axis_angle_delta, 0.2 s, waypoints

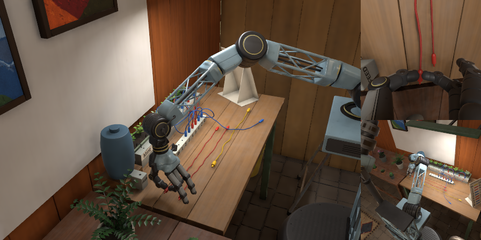R 682 544 842, -14 5 -99, -99 7 14, 4, tips 0 -16 157, 30 95 176, 0 12 160, -30 95 176. Base. Camera 168 1403 1750, 40 -76 -51, -90 -44 -3

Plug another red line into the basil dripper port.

position: -0.1 -0.1 7.1; rotation: -0.64 -0.44 0.63 12.0; gripper: 0.0; thumb: 0.0 1.2 -0.7; index: 0.0 0.0 0.0; middle: 0.0 -2.0 -1.3; ring: 0.0 0.1 0.0
base: 0.0 0.0 0.0
